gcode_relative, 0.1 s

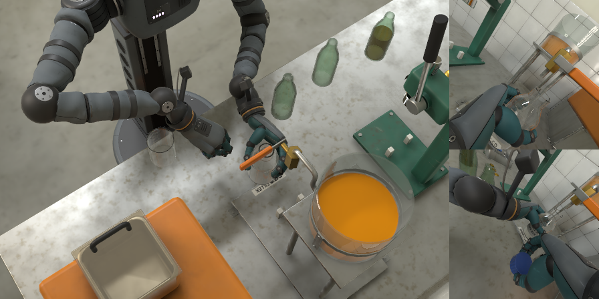R 406 -81 933, -1 0 -100, 79 62 -1, 38, tips 15 19 124, 24 73 126, 6 73 125, -10 43 56, -22 42 51. L 540 -17 957, 64 -74 -21, -76 -65 0, 49, tips 15 -9 124, 21 -72 125, 4 -74 125, -12 -78 122, -27 -80 109. Camera 948 -432 2271, -35 25 -90, 57 82 1

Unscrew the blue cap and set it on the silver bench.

T1 G91 G1 X3.3 Y3.4 Z-17.4 A-0.2 B-0.1 C-1.1 S24.0
T1 M100 (index) 0.1 -1.0 -1.0
T2 G91 G1 X16.0 Y3.2 Z-0.5 A0.0 B-0.1 C1.8 S34.7
